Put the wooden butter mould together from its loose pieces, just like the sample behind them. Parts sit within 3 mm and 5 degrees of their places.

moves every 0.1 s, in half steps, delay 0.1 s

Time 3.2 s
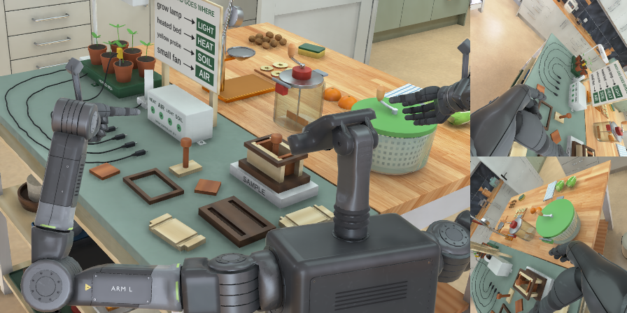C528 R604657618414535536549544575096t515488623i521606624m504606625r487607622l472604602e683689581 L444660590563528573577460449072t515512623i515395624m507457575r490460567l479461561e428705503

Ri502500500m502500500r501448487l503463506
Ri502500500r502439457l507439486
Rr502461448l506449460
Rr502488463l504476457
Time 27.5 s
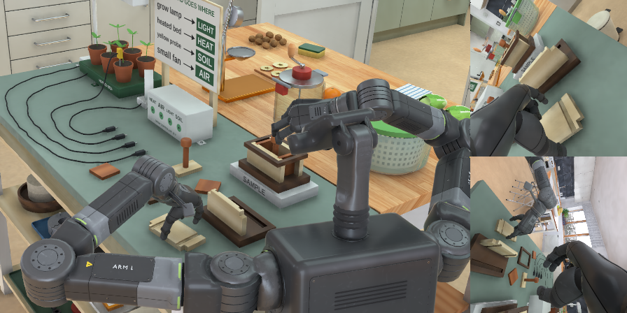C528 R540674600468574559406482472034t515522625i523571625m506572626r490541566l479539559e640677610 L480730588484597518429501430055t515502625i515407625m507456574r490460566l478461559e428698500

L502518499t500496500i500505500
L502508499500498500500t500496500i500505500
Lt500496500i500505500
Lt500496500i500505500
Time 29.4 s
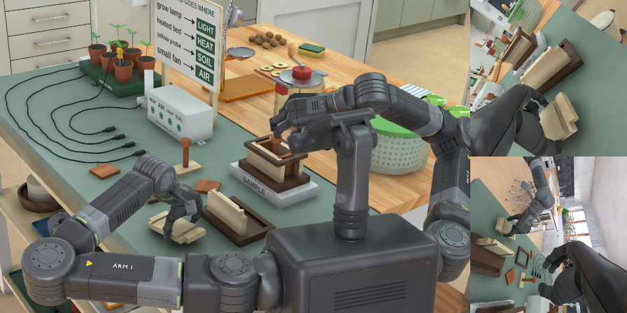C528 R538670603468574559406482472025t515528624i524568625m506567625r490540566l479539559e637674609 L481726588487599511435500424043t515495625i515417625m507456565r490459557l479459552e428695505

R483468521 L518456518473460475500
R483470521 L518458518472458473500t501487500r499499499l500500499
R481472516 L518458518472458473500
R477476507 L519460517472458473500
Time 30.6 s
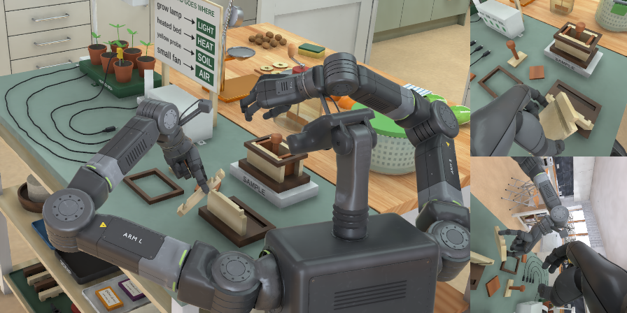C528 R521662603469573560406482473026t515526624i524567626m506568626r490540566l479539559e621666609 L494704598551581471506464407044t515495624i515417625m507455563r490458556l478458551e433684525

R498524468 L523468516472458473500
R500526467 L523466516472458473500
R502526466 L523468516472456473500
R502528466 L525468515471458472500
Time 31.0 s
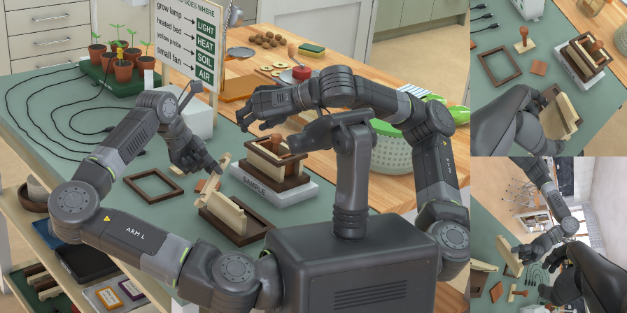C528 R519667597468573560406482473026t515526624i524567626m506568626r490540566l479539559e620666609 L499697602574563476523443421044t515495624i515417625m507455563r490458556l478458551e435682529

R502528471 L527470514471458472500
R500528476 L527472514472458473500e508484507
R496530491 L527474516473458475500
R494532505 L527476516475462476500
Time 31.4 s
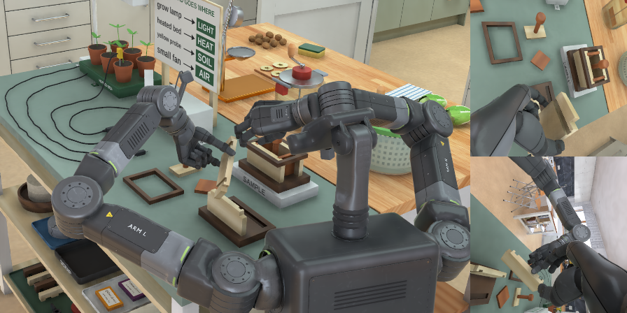C528 R519673591468573560406482473026t515526624i524567626m506568626r490540566l479539559e618667610 L504691606590543490530423443044t515495624i515417625m507455563r490458556l478458551e436680530

R493528512e503516507 L523482511480470481500
R494518512 L517488508487480486500
R499508507 L510494502492490493500
L504496500
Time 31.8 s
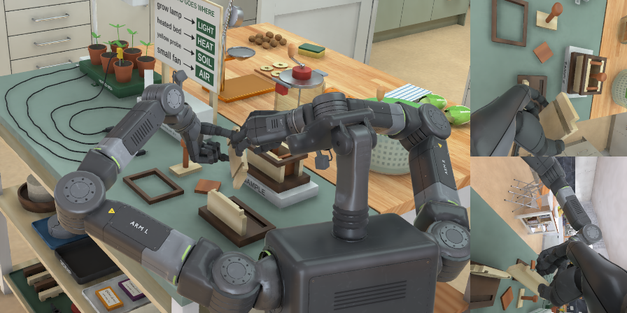C528 R517679593468573560406482473026t515526624i524567626m506568626r490540566l479539559e618670611 L509687609595530505529412462044t515495624i515417625m507455563r490458556l478458551e437679531

hold
hold
hold
R500504504
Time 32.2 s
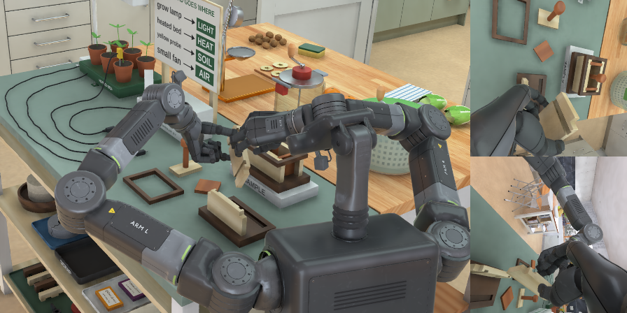C528 R517679593468573560406482473026t515526624i524567626m506568626r490540566l479539559e618670611 L509686610596529506529411463044t515495624i515417625m507455563r490458556l478458551e437679532

R496512511502498499500
R492522517
R492524520502498499500
R494520516
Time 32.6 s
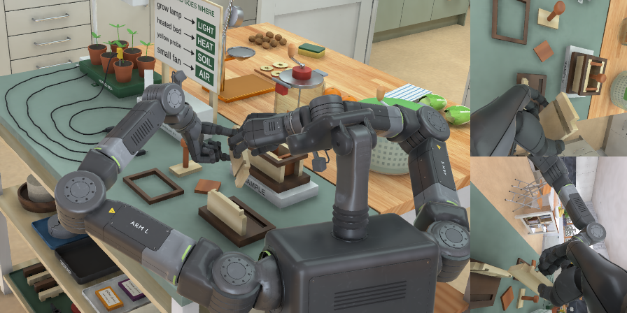C528 R516682596468573560406482472026t515526624i524567626m506568626r490540566l479539559e618672612 L509687610596529505529411463044t515495624i515417625m507455563r490458556l478458551e437679532

R496512511
R500506504
hold
hold
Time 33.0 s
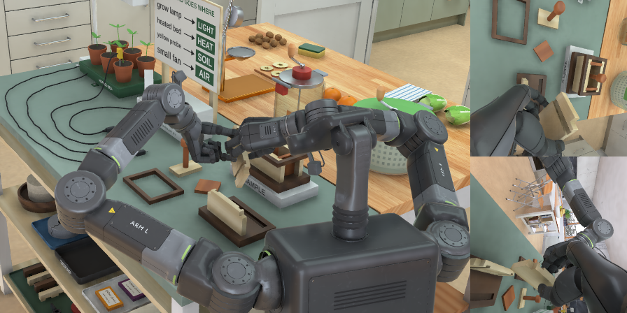C528 R514685598468573561406483471026t515526624i524567626m506568626r490540566l479539559e618675613 L509687610596529505529411463044t515495624i515417625m507455563r490458556l478458551e437679532

hold
Rt500507500i498497500m498496500
Rt502514497i498493498m498493497
Rt502514497i499493498m499493497
Rt502514496i499493498m500493497
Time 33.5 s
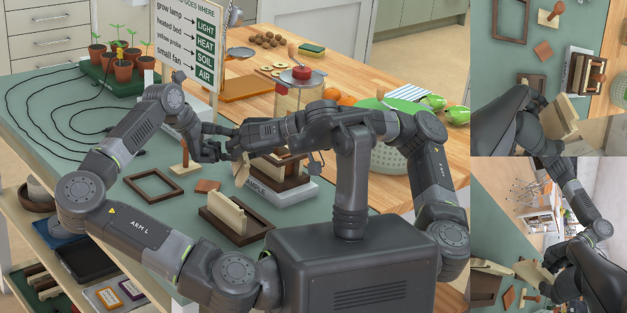C528 R514685598468573561406483471016t515533624i522564625m504564625r490540566l479539559e618675613 L509687610596529505529412463044t515495624i515417625m507455563r490458556l478458551e437679532

Rt502514496i499493498m500493497
Rt501515495
Rt501515494
hold
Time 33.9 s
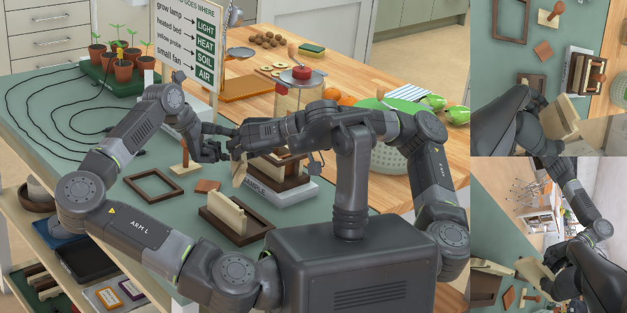C528 R514685598468573561406483471009t516537623i522562625m504561623r490540566l479539559e618675613 L509687610596529505529411463044t515495624i515417625m507455563r490458556l478458551e437679532

hold
Ri500492497 Lt500493500i500507500
Lt500499500i500501500
L501498497t500501500i500499500
L496496497t500502500i500499500
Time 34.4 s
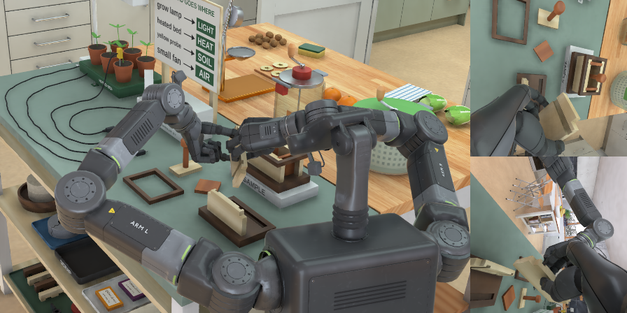C528 R514685598468573561406483471009t516538623i522562624m504561623r490540566l479539559e618675613 L509687610596529505529411463045t515496624i515415625m507455563r490458556l478458551e437679532

R504498500 L482494495501500502500t500502500i500498500
R508498503497498499500 L467490496t500503500i500498500
R512502507492494497500 L447492505503502507500t500508500i500490500m500501504r500500503l500501503
R515504513489490496500 L435496517505504515500t500511500i500486500m500502507r500501504
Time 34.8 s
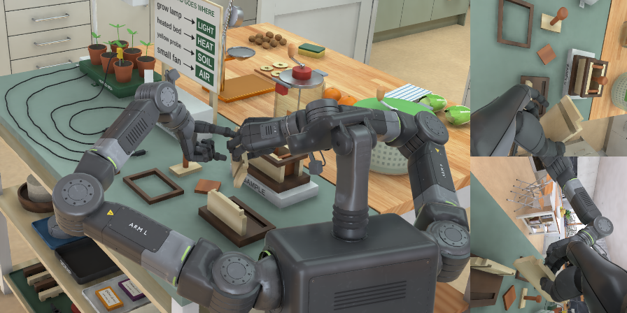C528 R515685599468574559406483470009t516538623i522562624m504561623r490540566l479539559e618676613 L503686609595530505530412463050t515499624i515413625m507455563r490458556l478458551e436679530

R516510515488488497500 L424504536508504525500t500507500m500501507r501503504l501502506e510484511
R517512516486488498500 L418510547511506532500t500502500m500500506r500501505l501501503
R518518514485486496500 L417518553513506536500t500499500m500499504r500500504l500500503
R517518512485486496500 L417524555511506537500r500499503l500500502
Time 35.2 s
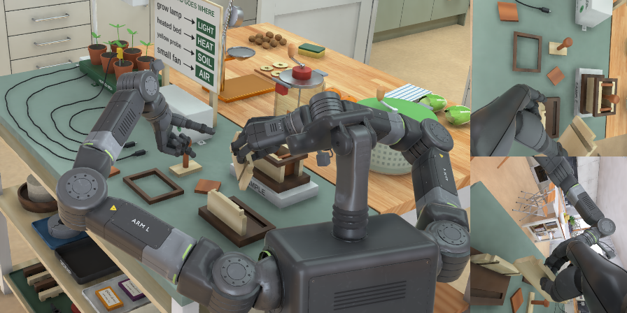C528 R518688602465580549408482464009t516538623i522562624m504561623r490540566l479539559e623681614 L487688617589546504543421456064t515507624i515399625m507457572r490460562l478460556e437677532

R514520511487486495500 L417528555511506537500r500500502
R514520511487486495500 L418530552513506536500m500500501r500500502l501500501
R514520511484486494500 L418534552514506538500l501500501
R514520511484488494500 L417534555514506538500r500500501e517496527
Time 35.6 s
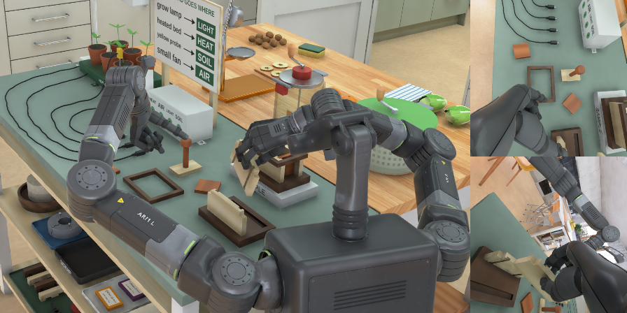C528 R521694604464586535412481456009t516538623i522562624m504561623r490540566l479539559e626689615 L466696630573568505560440447064t515507624i515399625m507456574r490459565l479460559e441677539

R515522513485488496500 L417534555514506538500l500501501
R515522513485486496500 L419534554512506539500
R512522512485486496500 L419536554512506539500
R510522511485486496500 L420534556514506538500
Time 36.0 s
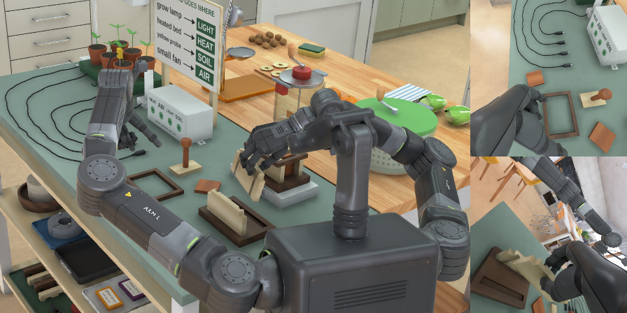C528 R523698606464590524415479451009t516538623i522562624m504561623r490540566l479539559e627694616 L451703639556582507569458441064t515507624i515399625m507456574r490460566l479461559e444676544

R511524508485486496500 L421538553514506538500
R510524506487486495500 L422540550514506538500
R510524506486488493500 L424546549514506538500
R508526507487488495500 L431548546513506536500
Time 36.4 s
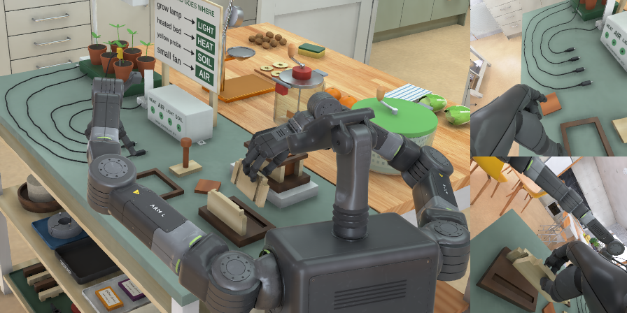C528 R524704608465593511420476445009t516538623i522562624m504561623r490540566l479539559e627700616 L433712651534593513574482435064t515507624i515399625m507456574r490460566l479461560e448680551

R508530507489490496500 L443554538512506530500e513526523
R506534504492494497500 L460554528508504523500
R504530500495496498500 L478542515506502513500
R504522498 L494528505503500507500
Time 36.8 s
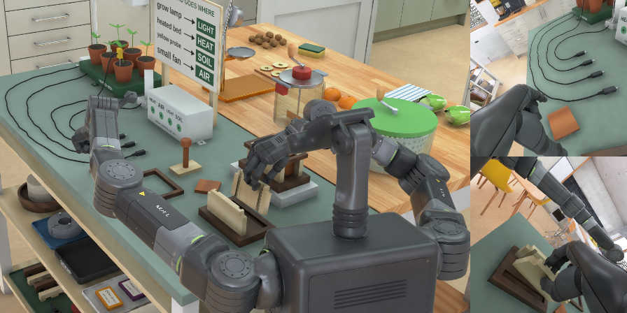C528 R525711609467595501423474442009t516538623i522562624m504561623r490540566l479539559e626706616 L421724658517597518573500431064t515507624i515399625m507456574r490460566l479461560e450686556

R502512499e504502500 L500512500
Re504496500
L504498498
hold
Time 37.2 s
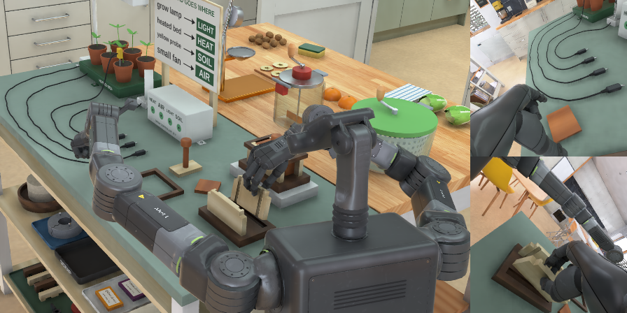C528 R525713609467595501423474442009t516538623i522562624m504561623r490540566l479539559e627706616 L421726658515597518573501432064t515507624i515399625m507456574r490460566l479461560e450687556

hold
R504502500502494504500
R507506501505490506500
R507512501505490506500
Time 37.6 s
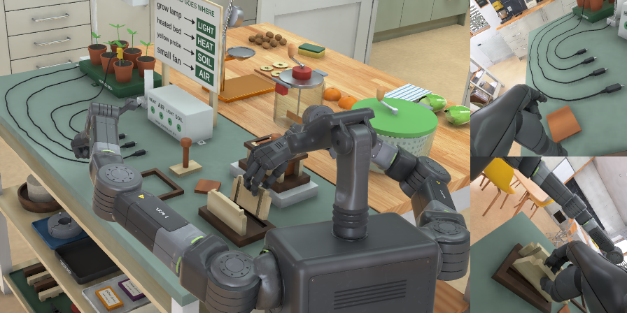C528 R525714609465594501426473439009t516538623i522562624m504561623r490540566l479539559e627708616 L421726658515597518573501432064t515507624i515399625m507456574r490460566l479461560e450687556

R507512501504492505500
R504510503504494503500
R502504504502496499500
R499500503505500496500
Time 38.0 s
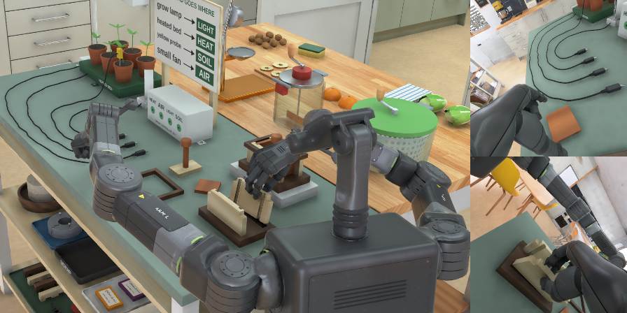C528 R526716610463593502429473435009t516538623i522562624m504561623r490540566l479539559e628710615 L421726659515597518573501432064t515507624i515399625m507456574r490460566l479461560e450687556

R496498502507500492500
R494496496512500488500
R491498491515500484500
R488498488517502481500
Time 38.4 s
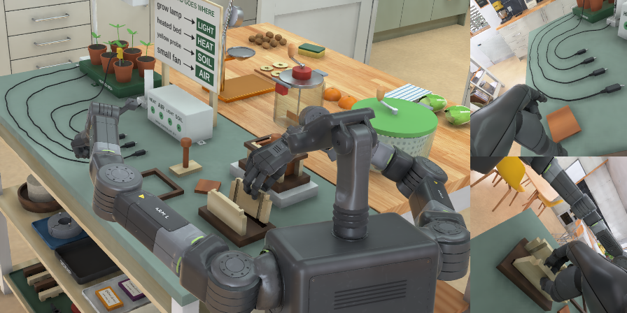C528 R525716610470595507427482434009t516538623i522562624m504561623r490540566l479539559e625707616 L421726658515597518573501432064t515507624i515399625m507456574r490460566l479461560e450687555

R488500488518502482500
R493506486517500490500
R499512485514500498500
R503510488510500502500
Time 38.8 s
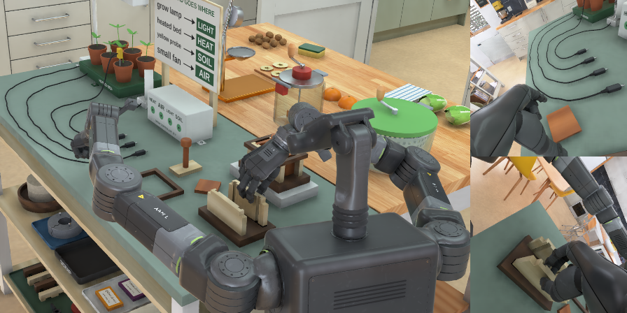C528 R523718608480596519426497433009t516538623i522562624m504561623r490540566l479539559e620700617 L421726658515597518573501432064t515507624i515399625m507456574r490460566l479461560e450687556

R504506494
hold
hold
hold
Rt500507498i500496499m500497499 L501508497t500495500i500503500
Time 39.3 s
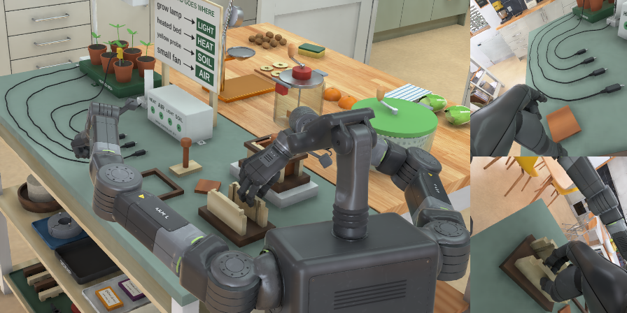C528 R523719607479595522426499433009t516538623i522562624m504561623r490540566l479539559e621701617 L421726659515597518573501432064t515507624i515399625m507456574r490460566l479461560e450687556

Rt499500500i500499500m500499500 L501520497
Rt500499500i500501500m500501500 L501530497t500495500i500504500
Rt500499500i500502500m500502500 L504532498t500496500i500504500
Rt500499500i500502500m500503500 L504526498t500495500i500504500
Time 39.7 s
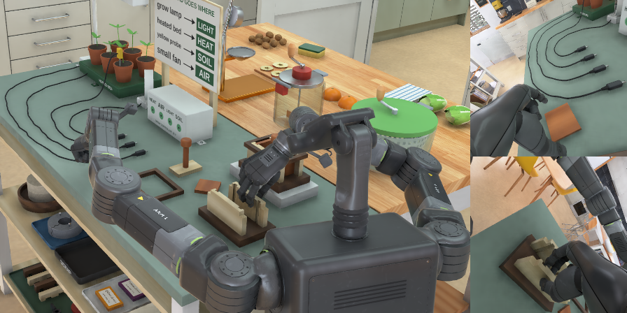C528 R523719607479595522426499433012t516536623i523564624m504562624r490540566l479539559e621701617 L420731658515597518573501431056t515501624i515404626m507456574r490460566l479461560e449690555

R504498498t500498500i500503500m500503500 L502512499502500499500t500496500i500504500
R504492498t500490501i500507501m501507501 L503502496t500495500i500504500
R504484498t499489501i501506501m501505501 L503502496500500500500i500504500
R502476499t499491500i501503500m502504501 Lt499494500i500504500
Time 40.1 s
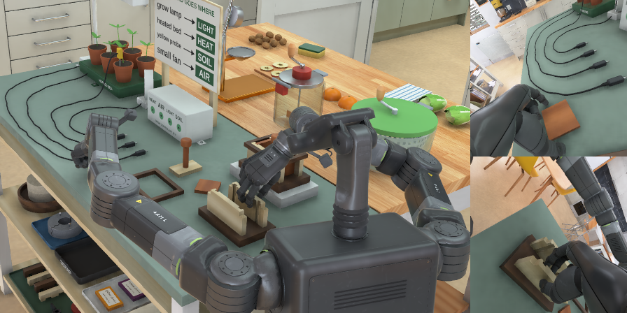C528 R523719607479595522426499433020t516532624i523568625m504567624r490540566l479539559e621701617 L421733658516597519573501432051t515499624i515409626m507456574r490460566l479461560e448691555

R501474497t499495500 Lt499494500i500504500
R501472497 Li500504500
R501472497m500501501 L502502499t500494500i500504500
R502476499 Lt500494500i500504500
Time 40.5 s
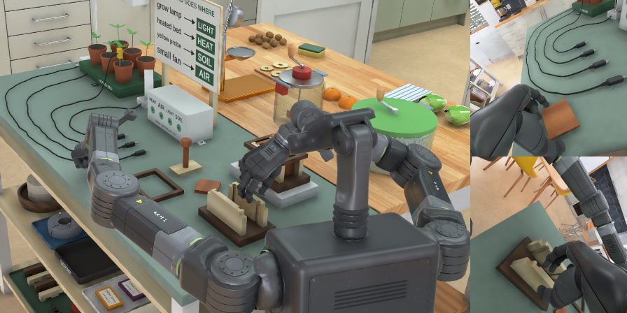C528 R523714607479595522426499433032t515523624i524571625m506570625r490540566l479539559e620698617 L421733658516597519573501432046t515496624i515414626m507456574r490460566l479461560e448691555

R502482499 Li500504500
Lt499494501i500504500
R502494499 Li500504500
Ri500501501 Lt499494500i500505500
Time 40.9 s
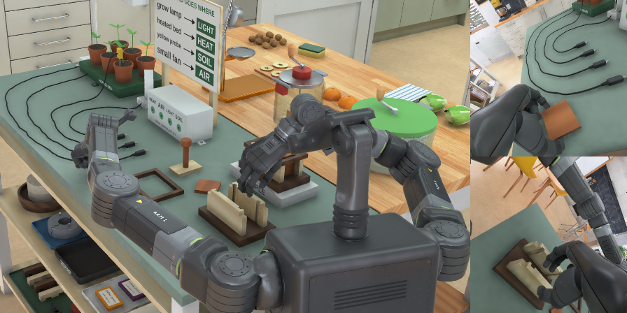C528 R523711607479595522426499433033t515523624i524571625m506571626r490540566l479539559e619696617 L421733658516597519573501431042t516494624i515419626m507456574r490460566l479461560e449691555

Lt499496500i500505500
Lt500499500i500502500
Lt500494500i501505499m500500499r500500499l500500499
Lt500488500i501510498m500500497r500500497l501500497
Lt500485500i501512498
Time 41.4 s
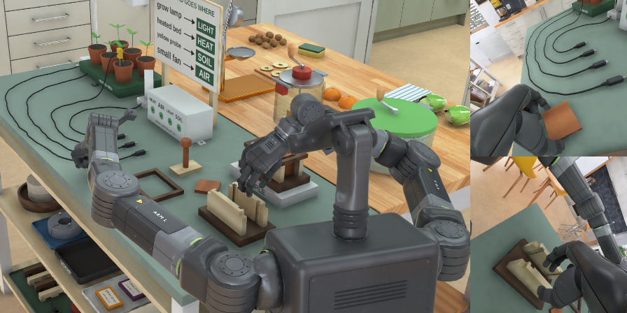C528 R523711607479595522426499433034t515523624i524572626m506571626r490540566l479539559e619696617 L421733658516597519573501431040t516494624i515423626m507456574r490460566l478461559e449691555

Lm500500497r500500497l501499497
Lt500485499i501511498m500500497r500500497
R502496499501502502500t500504501i500494500m500494500 L502498499m500500497r500500497l500500498
R501490502499506507500 L502490499m500500497r500500497l500500498
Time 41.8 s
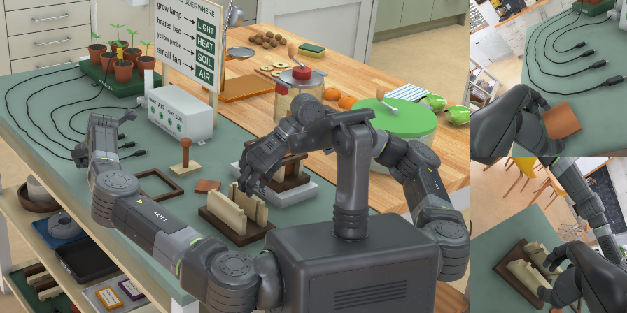C528 R523711607479595522426499433034t515523624i524572626m506571626r490540566l479539559e619696617 L421733658516597519573501431039t516494625i515425625m507456570r490460562l479460556e449691555

R503480505494512516500t500505500e524504500 L510474498502504499500
R505470506490518525500t500505499i500496499m500497499r500500499e539512497 L526454490503514496500t500485499i501513498m500500497r500499497l500499498
R505462506487524533500t500502500i500499500m500500499r500501500e547520496 L547438482506526493500
R503458507487528537500 L568430475508538489500m500500497l500499498
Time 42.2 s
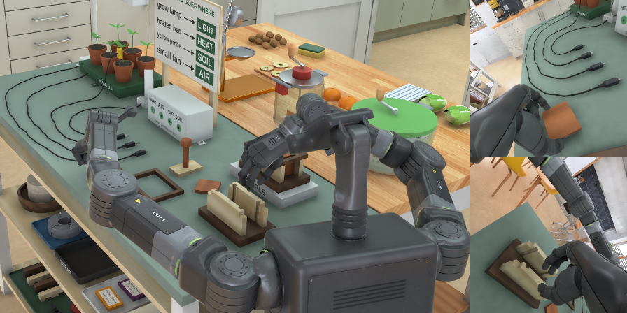C528 R523706608469593520421486441021t515529624i524564625m506565625r490540566l479539559e626698616 L424728658519596518568500427038t515492624i515424625m507456566r490459558l479460553e446688552

R503458512486528540500t500499500i500501500 L581436470509548487500t501486499m500499498r499499499
R502458514486528540500 L590438471510552484500
R501460515486528540500 L596442470509552482500e485498478
R501460515486530540500 L600446468509554482500m500500499r500499499l500499499e490500485
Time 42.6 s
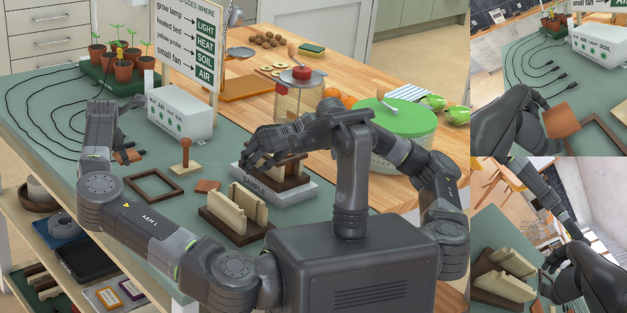C528 R522697611448583519418458460022t515528624i524565625m506566625r490541566l479539559e635704614 L441715652534593516541501409038t515492624i514424625m507455563r490458557l478459551e441687544

R501460515484530541500 L602446467511554481500e494504492
R500458513487528542500 L602448467511554481500
R499462512486528540500 L602450467509554482500
R498462514486528540500 L601448470510556484500
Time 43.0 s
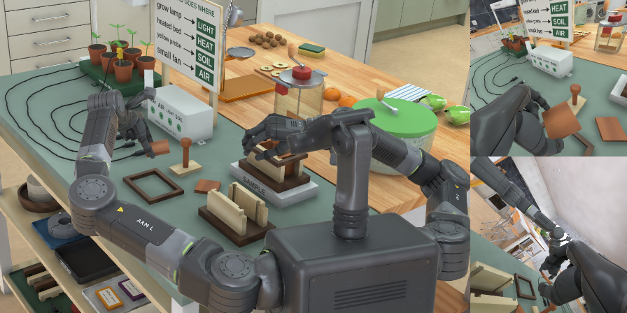C528 R521690614433570523426436480022t515528624i524565625m506566625r490541566l479539559e640708613 L459706646547588509510504401038t515492624i514424625m507455563r490458556l478458551e440688543

R496464515486528540500 L603450471510554484500
R492468517487526537500 L605454470509554482500
R485478520489524532500 L604458468509554482500e525504539
R476492520492516521500 L599464471509552482500e528504535
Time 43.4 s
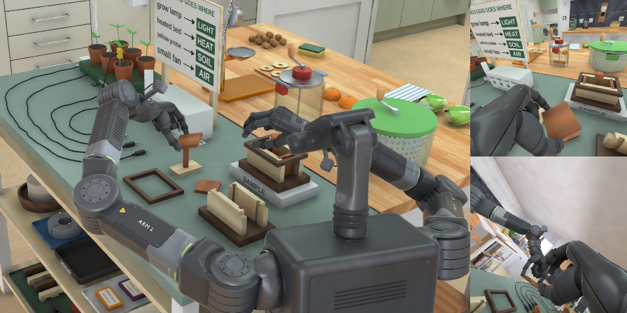C528 R519682618421553531444417500022t515528624i524565625m506566625r490541566l479539559e636719612 L480696639557582495474512404038t515492624i514424625m507455563r490458556l478458550e443689547

R473504517495510513500 L587472474508544485500
R476508514 L566482480506532488500
R484508508 L542488487504520494500
L519492493
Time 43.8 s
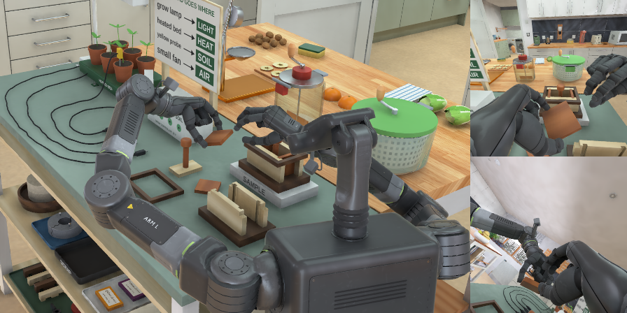C528 R514682622418546535454412508022t515528624i524565625m506566625r490541566l479539559e627728611 L497690634561577481447522418038t515492624i514424625m507455563r490458556l478458550e448690554

hold
hold
hold
R495504503501498502500
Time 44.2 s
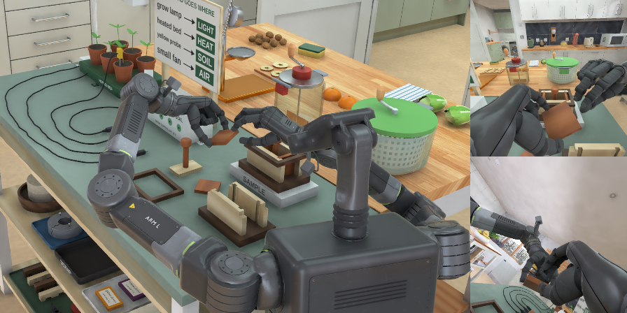C528 R513683622418546535454412507022t515528624i524565625m506566625r490541566l479539559e626729611 L499689633561576479445523420038t515492624i514424625m507455563r490458556l478458550e448691555

R486512509503496505500
R477520513504496505500
R474522515504496505500
R477516511
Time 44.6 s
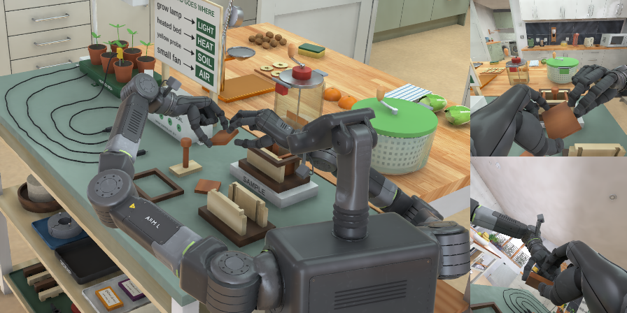C528 R510686625417543534456410505022t515528624i524565625m506566625r490541566l479539559e625731610 L499689633561576479445523420038t515492624i514424625m507455563r490458556l478458550e448691555

R485508505
R494502501
hold
R502498499
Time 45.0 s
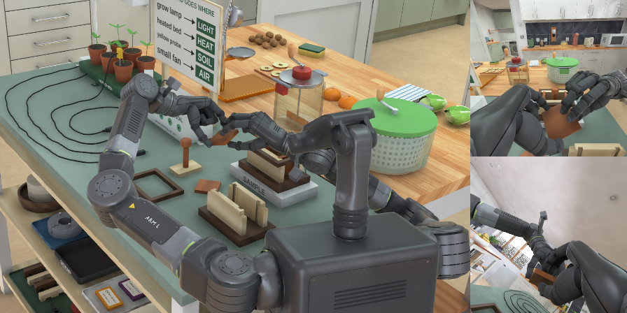C528 R506688626416542534457410504022t515528624i524565625m506566625r490541566l479539559e623733610 L499689633561576479445523420038t515492624i514424625m507455563r490458556l478458550e448691555

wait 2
Rt500506500i498497500m499496499
Rt501512497i498494498m499494498
Rt502513497
Rt502512496i500494498m499495497
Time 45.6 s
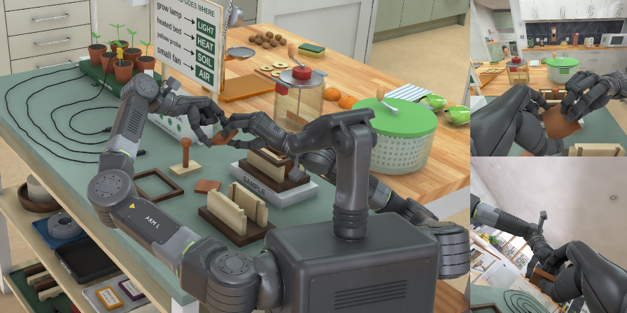C528 R506688626416542534457410504010t515536623i522561624m505561623r490541566l479539559e623733610 L499689633561576479445523420038t515492624i514424625m507455563r490458556l478458550e448691555

Rt502511496i500494498m499495497 Lt499486499i502513498r500499500
Rt502512495m499495497
Rm500495497
Rt501511496
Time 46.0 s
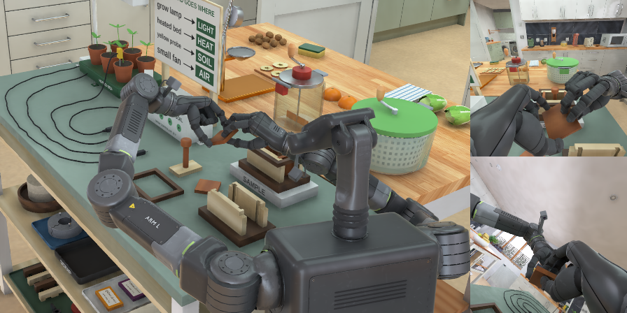C528 R506688626416542534457410504005t516539622i522560624m504560622r490541566l479539559e623733610 L499689633561576479445523420038t515492624i515424625m507455563r490457556l478458550e448691555

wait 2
Lt500490500i501510499
Lt500497500i500503500
L502496499t500501500i500499500
L499492498t500501500i500499500
R505492496497500499500 L494482501t500502500i500499500
